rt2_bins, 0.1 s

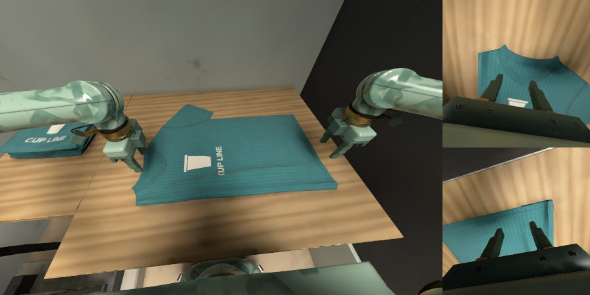R 455 -391 99, 1 0 -100, -100 1 -1, 55. L 459 221 98, -1 0 -100, 100 0 -1, 55. Base. Head -5 52. Camera 185 -7 484, 61 -5 -79, -9 -100 0

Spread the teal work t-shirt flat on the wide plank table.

0 142 127 127 128 128 128 128 143 128 127 128 128 128 127 128 128 128 128 128
